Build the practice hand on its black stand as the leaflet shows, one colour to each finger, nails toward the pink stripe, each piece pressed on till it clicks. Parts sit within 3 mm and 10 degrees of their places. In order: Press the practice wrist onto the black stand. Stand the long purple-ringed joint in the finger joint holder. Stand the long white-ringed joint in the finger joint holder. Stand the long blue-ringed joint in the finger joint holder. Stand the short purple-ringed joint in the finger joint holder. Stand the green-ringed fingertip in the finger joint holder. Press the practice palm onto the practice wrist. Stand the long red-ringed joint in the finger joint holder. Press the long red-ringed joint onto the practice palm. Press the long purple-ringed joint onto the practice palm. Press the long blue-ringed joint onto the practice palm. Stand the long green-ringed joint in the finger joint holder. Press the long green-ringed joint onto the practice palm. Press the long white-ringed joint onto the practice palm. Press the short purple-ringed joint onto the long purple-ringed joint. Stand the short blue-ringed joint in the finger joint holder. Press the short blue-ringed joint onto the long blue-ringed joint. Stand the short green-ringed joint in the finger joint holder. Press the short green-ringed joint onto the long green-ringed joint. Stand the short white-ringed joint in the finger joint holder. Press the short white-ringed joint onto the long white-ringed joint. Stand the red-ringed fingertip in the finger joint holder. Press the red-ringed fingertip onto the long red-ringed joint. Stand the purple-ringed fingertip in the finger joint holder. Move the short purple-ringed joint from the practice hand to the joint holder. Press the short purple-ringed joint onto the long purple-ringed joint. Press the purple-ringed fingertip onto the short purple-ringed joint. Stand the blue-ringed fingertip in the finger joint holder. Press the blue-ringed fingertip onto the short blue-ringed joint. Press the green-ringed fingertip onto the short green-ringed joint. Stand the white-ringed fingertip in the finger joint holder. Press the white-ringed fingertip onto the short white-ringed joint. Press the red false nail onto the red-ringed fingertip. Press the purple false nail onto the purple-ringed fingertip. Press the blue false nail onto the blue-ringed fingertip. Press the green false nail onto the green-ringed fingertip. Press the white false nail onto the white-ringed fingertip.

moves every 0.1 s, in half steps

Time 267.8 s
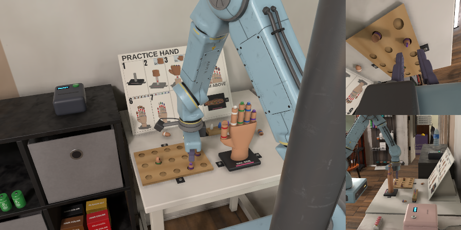C529 R511636423500600500504500400025e530514388

R500524500500504500500
R500508500
hold
hold
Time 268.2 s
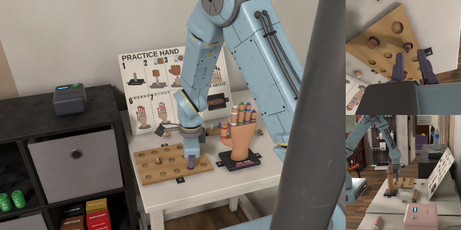C529 R511640423500600500502500400025e528516390

hold
R500504500
R501510497501500502500
R501518497
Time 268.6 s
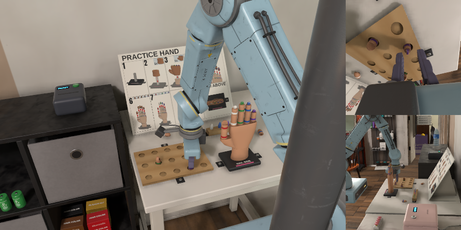C529 R511641423499600500502500400025e528516391

R501524497
R500522500
R500514500500500500483
R500506500
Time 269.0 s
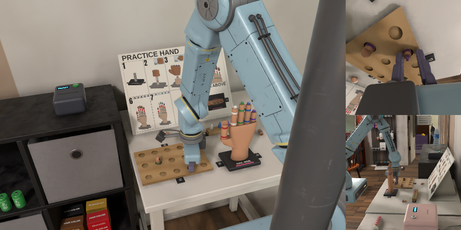C529 R511645423499600500502500400018e527519393

hold
hold
hold
hold
hold
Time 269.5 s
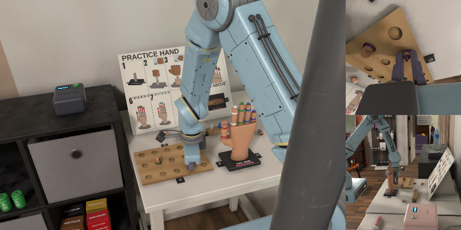C529 R511645423499600500502500400013e527519394

R500494500
R500482500e512488490
R500456500e522474471
R500430500e530460454
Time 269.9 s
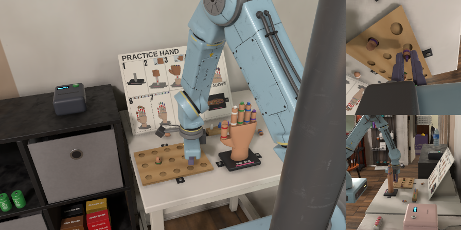C529 R511641423499600500502500400013e529516391

R500410500e537452440
R503400501e544452436
R514396503500496500500e555454438
R530392506500492500500e564458441
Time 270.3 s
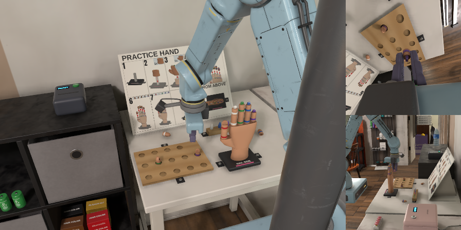C529 R513616423499600501504501400013e540506377

R560396516499482498500
R587394524499472498500
R605396529500468500500
R611398531502464499500
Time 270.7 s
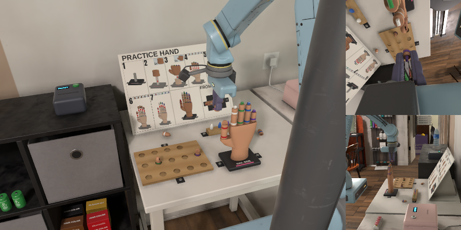C529 R529596428499600500521501402013e556498365

R613410531501464497500
R611434531499464498500
R598480529499468498500
R575528523501476497500
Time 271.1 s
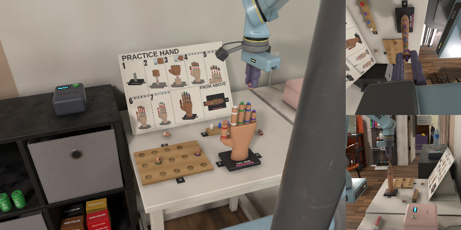C529 R554583435499600500548501412013e564497361

R546568515501486497500
R522584507500492500500
R507566503
R503538501
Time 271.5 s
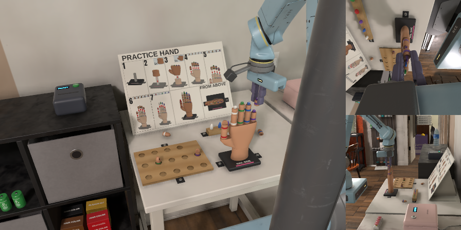C529 R558598436499600500552500415013e562499369

R500514500
R499506498
hold
hold
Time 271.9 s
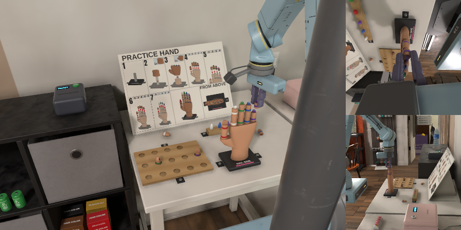C529 R558599436499600500552501415013e562499370

R498502501500502500500
R494506502500504500500
R493508500
R494508499500502500500
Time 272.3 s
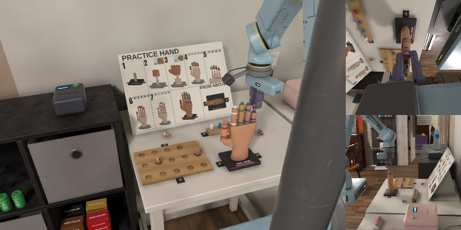C529 R557600436499600500551500414013e561499371

R497510499
R498510501
R500512500
R500512500
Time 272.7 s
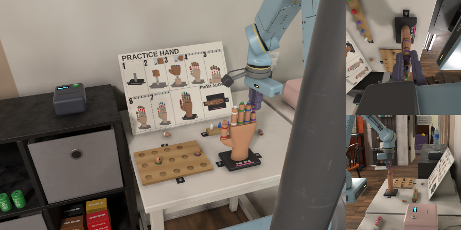C529 R557601436499600500550501413013e561499372

hold
R502508499500500500500
hold
hold
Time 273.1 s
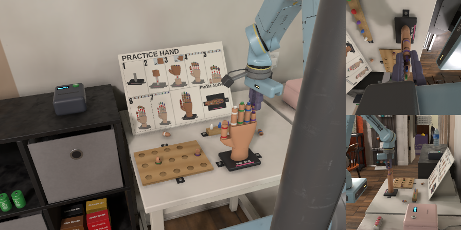C529 R557601436499600500550501413013e561499372

R501508502
hold
R500510500
R500514500
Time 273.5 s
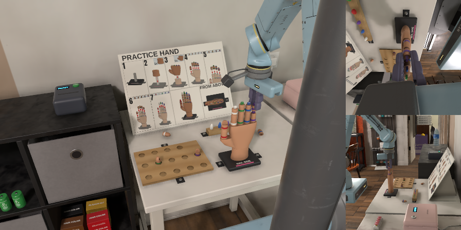C529 R557601436499600500550501413013e561499372

R500520500
R500524500
R500526500
hold
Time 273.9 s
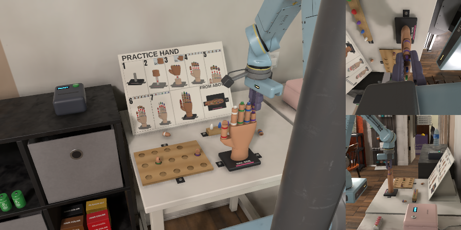C529 R557602436499600500550501413013e561499372

R500522500
R500516500
R499504498
R499502498
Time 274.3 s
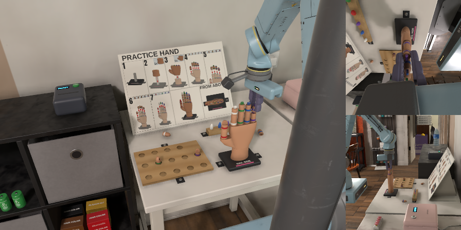C529 R557603436499600501550501413013e561500373

R499500498
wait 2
R499502498
R499504498
R497510499
R497516499
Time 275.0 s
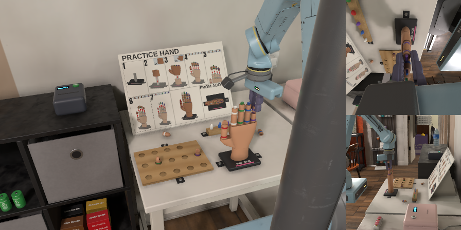C529 R557603436499600501550501413013e560500373

R497518499
R499518498
R499514498
R499510498
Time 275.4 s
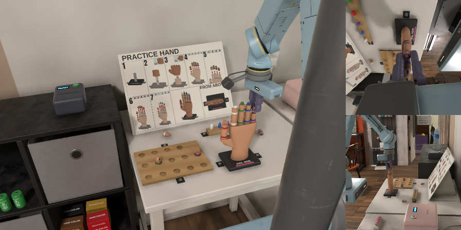C529 R557603436500600501550501413013e560500373

R499506498
R499502498
R499500498
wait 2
R497502499
R497506499
R497512499
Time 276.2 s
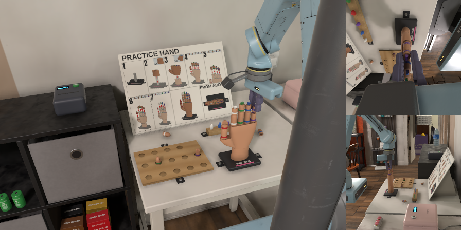C529 R557603436500600501550501413013e560500373

R497518499
R499522498
hold
R499516498
